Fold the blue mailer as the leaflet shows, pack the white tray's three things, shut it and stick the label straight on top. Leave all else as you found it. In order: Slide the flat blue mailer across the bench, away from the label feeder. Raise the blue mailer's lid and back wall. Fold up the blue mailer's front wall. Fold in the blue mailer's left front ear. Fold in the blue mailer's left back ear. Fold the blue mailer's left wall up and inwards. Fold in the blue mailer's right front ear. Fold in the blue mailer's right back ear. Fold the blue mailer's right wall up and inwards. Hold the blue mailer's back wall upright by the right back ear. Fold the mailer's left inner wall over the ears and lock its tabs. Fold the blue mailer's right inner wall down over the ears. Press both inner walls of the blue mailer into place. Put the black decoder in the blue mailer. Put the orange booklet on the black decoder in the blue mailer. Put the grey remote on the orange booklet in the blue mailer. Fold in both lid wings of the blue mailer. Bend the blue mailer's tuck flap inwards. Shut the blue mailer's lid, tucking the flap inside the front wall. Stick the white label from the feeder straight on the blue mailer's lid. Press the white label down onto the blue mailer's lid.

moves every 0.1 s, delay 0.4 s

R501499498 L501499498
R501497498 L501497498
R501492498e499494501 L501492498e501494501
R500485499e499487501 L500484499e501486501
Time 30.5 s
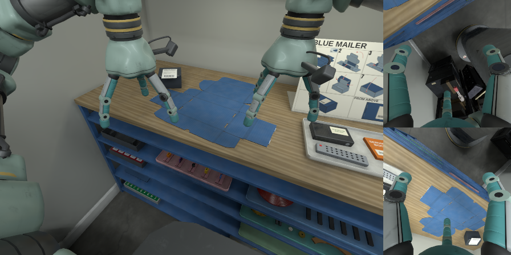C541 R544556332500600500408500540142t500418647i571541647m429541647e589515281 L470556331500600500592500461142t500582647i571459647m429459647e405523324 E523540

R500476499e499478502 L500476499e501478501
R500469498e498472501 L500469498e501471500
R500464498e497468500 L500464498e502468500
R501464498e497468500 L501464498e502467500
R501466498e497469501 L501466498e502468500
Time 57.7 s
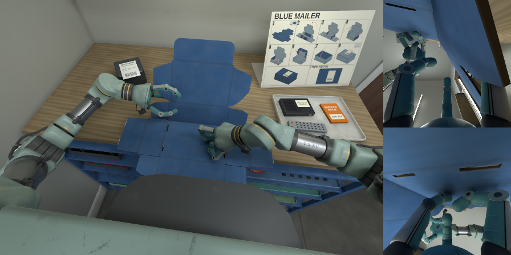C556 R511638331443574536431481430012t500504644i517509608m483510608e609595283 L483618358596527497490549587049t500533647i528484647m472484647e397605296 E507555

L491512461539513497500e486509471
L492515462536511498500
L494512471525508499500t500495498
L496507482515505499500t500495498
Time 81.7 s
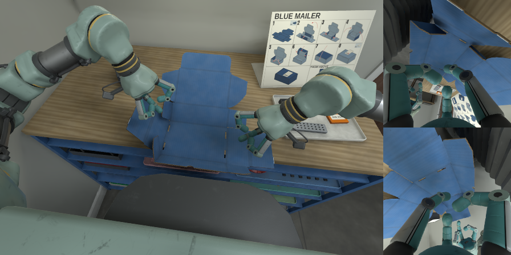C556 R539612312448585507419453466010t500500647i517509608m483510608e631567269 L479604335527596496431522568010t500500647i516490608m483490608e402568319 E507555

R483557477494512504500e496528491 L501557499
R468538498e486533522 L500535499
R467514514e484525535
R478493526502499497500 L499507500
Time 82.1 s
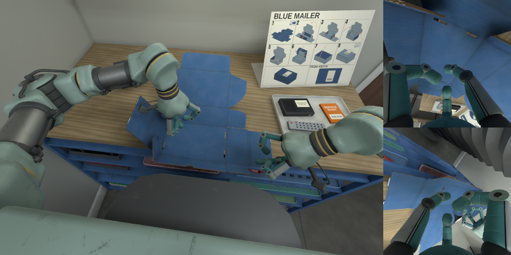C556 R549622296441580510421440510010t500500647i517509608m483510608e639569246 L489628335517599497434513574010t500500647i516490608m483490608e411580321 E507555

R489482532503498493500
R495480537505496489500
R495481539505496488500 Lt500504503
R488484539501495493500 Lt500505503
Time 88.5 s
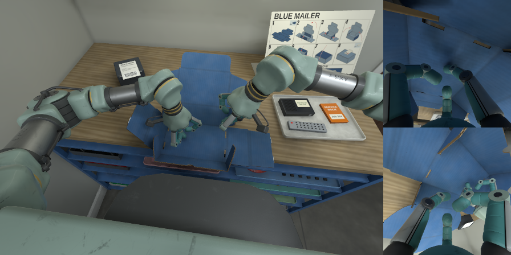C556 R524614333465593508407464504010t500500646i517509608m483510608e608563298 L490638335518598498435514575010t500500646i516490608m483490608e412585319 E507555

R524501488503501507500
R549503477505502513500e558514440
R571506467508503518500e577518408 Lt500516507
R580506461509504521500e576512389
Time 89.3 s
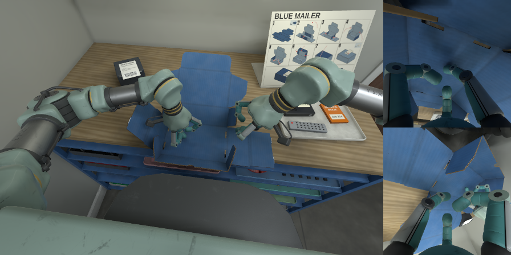C556 R538614325455588511411454505010t500500646i517509608m483510608e621565285 L491638335518598497435514575010t500499646i516490608m483490608e412585319 E507555

R552539474507505523500 Lt500514507
R545548479506505523500
R537553483506505522500
R516555492505504521500
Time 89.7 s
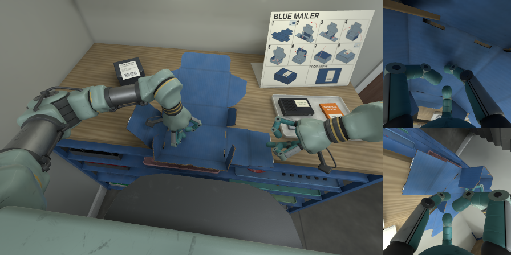C556 R563619312433571521427431502010t500500646i517509608m483510608e641565243 L490638335518598498435513575010t500500646i516490608m483490608e412585319 E507555

R494553500504502518500
R477539505503500513500
R471521506
R475494505501500503500
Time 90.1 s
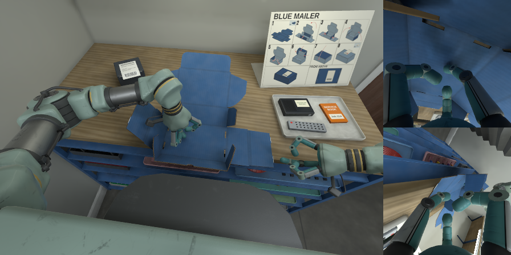C556 R574632307421554527444417501010t500500646i517509608m483510608e642566233 L490638336518598498435514575010t500500646i516490608m483490608e412585319 E507555

R481470503
R483454504
R481448505
R475449507
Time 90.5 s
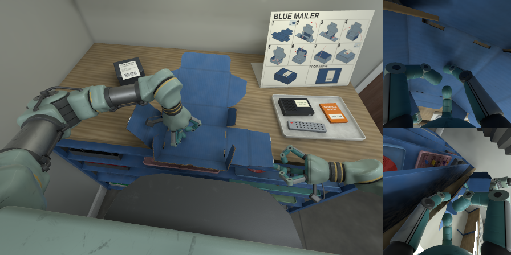C556 R568644308414542529456410499010t500500646i517509608m483510608e638579236 L490638335518598497435514575010t500499646i516490608m483490608e412585319 E507555

R468453510t500501500
R460462513
R454474515
R449488516t500501500
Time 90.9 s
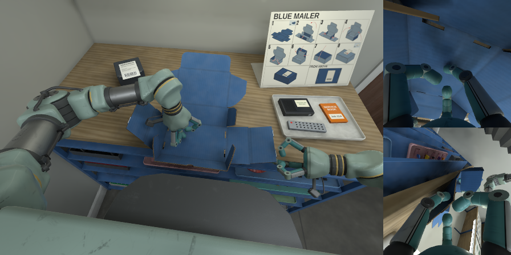C556 R563632310414542529456410499010t500499647i517509608m483510608e640574236 L490638336518598498435513575010t500499646i516490608m483490608e412585319 E507555

R447502516
R446510516
R446514516e481516549
R445514514
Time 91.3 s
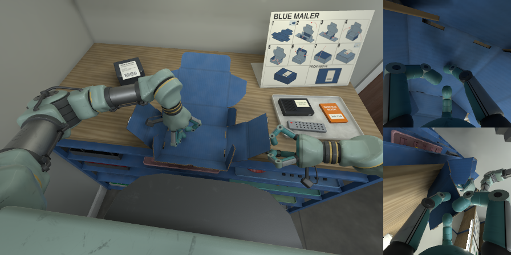C556 R550621314414542529456410499010t500500647i517509608m483510608e639573243 L490638336518598498435513575010t500499646i516490608m483490608e412585319 E507555

R446514513t500495504
R459509509t500494503
R475504504t500495503
Rt500494503
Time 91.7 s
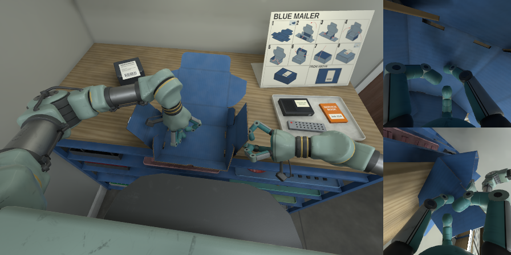C556 R536623318414541529457410499014t500506643i517509608m483510608e636577253 L490638336517598498435513575010t500500646i516490608m483490608e412585319 E507555

R496500500t500495503
R512497498
R529493496t500496502
R544490493
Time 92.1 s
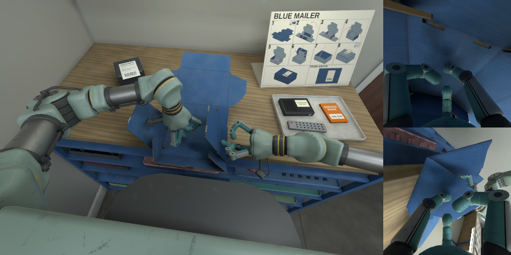C556 R524626321414541529457410499010t500501646i517509608m483510608e630578267 L490638335517598497435514575010t500499646i516490608m483490608e412585319 E507555

R551487491
R552483491
R551479492t500501500
R549474492t500503499
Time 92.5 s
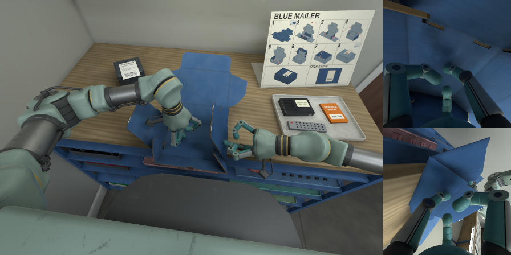C556 R529625320414542529456410499011t500499648i517509608m483510608e631578264 L490638335518598497435514575010t500499646i516490608m483490608e412585319 E507555

R547470493t500503498
R545467493
R543466493t500501499
R532473495
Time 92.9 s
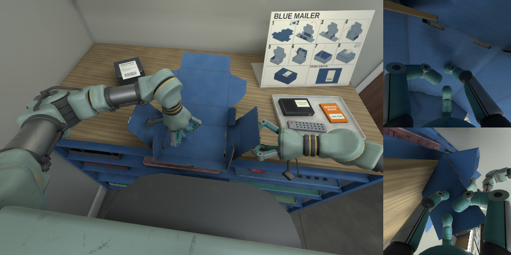C556 R547620318414542530456410499011t500498648i517509608m483510608e638573247 L490638335518598498435513575010t500499646i516490608m483490608e412585319 E507555

Lt500516507
hold
hold
hold
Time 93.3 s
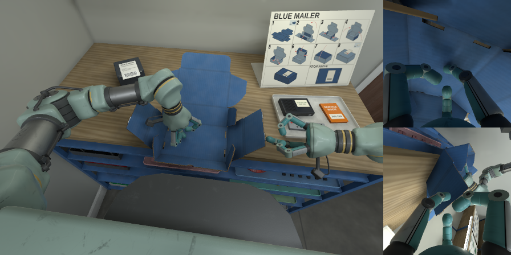C556 R559611316414542530456410499010t500500647i517509608m483510608e641567240 L490638335518598498435514575010t500499646i516490608m483490608e412585319 E507555

hold
Lt500516506
hold
R498499500
Lt500514507
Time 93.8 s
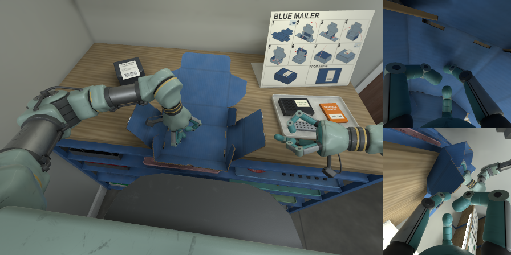C556 R562608316414541529456410499010t500500647i517509608m483510608e642564237 L490638335518598497435514575010t500500646i516490608m483490608e412585319 E507555

Lt500514507
R498499500
Lt500513507
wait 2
Rt500497501i500501503m500500503
Rt500479506i507504519m493503519
Rt500454508i526516536m474515536
Rt500435503i547527535m454526535
Rt500442496i544525521m456525521
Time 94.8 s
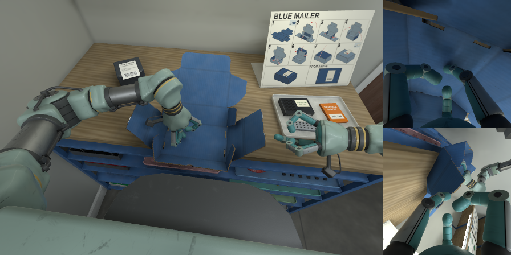C556 R562608316414541529456410499010t500500647i517509608m483510608e642564237 L490638335518598498435514575010t500499646i516490608m483490608e412585319 E507555

Rt500460492i528516505
Ri514508498m486508498
hold
hold
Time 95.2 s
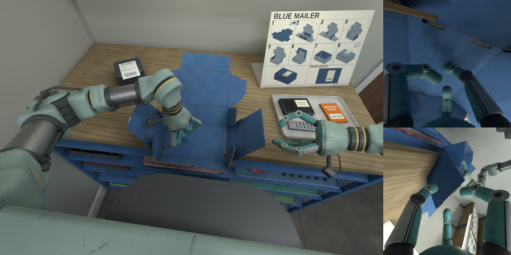C556 R562608316414541529456410499095t500446655i549529647m451528647e642564237 L490638335518598498435513575010t500499646i516490608m483490608e412585319 E507555

R501492509498498496500t500505499i497498499m504498499
R503485518496496491500m504498500
R505478527494495487500i496498500m504498500
R506476530493495486500t500504500i496498500m504498500
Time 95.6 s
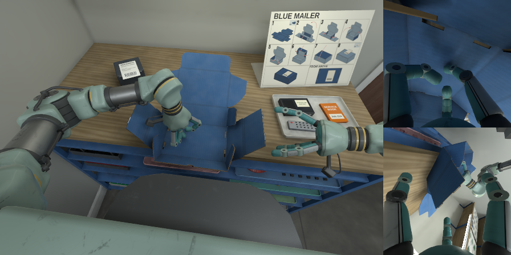C556 R562608316414541529456410499142t500418647i570541647m430540647e642564237 L490638335518598498435513575010t500499646i516490608m483490608e412585319 E507555

R507475531492495485500i496498500m504498500
R506475531492495485500t500503500i496498500m504498500
R505475531492494484500t500503500i496498500m504498500
R502476531492494484500i496498500m504498500
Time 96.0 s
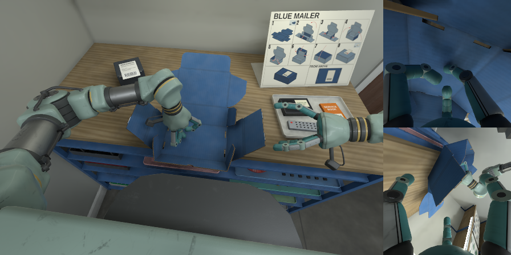C556 R563605321417550524449414501137t500423647i566538647m435538647e641563245 L490638336518598498435513575010t500500646i516490608m483490608e412585319 E507555

R499478531492494484500t500503500i496498500m504498500
R494481530492494484500t500503500i496498500m504497500
R489484529492494484500t500503500i496498500m504497500
R485488528492494483500t500503500i496497500m504497500
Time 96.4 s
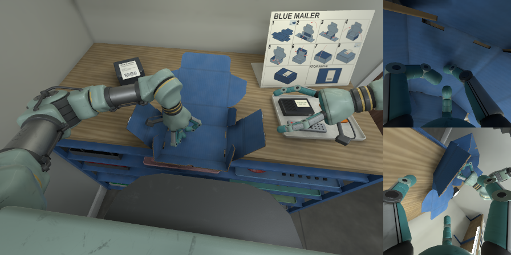C556 R566598330424564514436423504126t500428647i561535647m440535647e637560259 L490638335517598498435513575010t500499646i516490608m483490608e412585319 E507555

R480491527492494483500t500503500i496497500m504498500
R476495526492494483500t500504500i496497500m504498500
R471498524493494484500t500504500i496498500m504498500
R468501522493494484500t500504500i496498500m504497500
